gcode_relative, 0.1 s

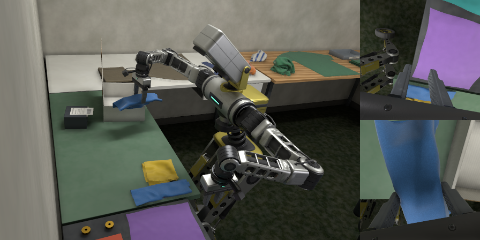R 373 -299 196, 5 1 -100, 21 -98 0, 71. L 330 423 164, 0 -17 -99, 100 -1 0, 31. Base. Camera 790 1038 895, -38 -78 -50, -92 38 11

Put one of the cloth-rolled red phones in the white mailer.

T1 G91 G1 X-2.4 Y-10.4 Z0.6 A0.1 B0.0 C3.6 S64.9
